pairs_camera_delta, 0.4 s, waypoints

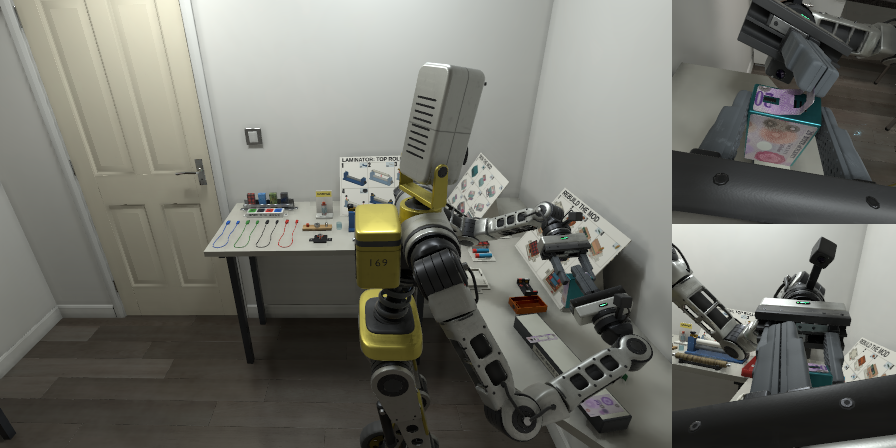R 588 115 957, -12 -73 67, 91 -35 -22, 0. L 606 136 986, 1 78 -62, -99 10 10, 54. Base. Camera 868, -4 -89 -45

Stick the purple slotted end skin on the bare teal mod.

R: position x=+1 y=+3 z=+1 rotation rx=+0.0 ry=-1.1 rz=+2.2 grip=+1 | L: position x=+0 y=-1 z=+0 rotation rx=+0.0 ry=+0.0 rz=+0.0 grip=-10 | base forward=+0 left=+0 turn_left=+0.0
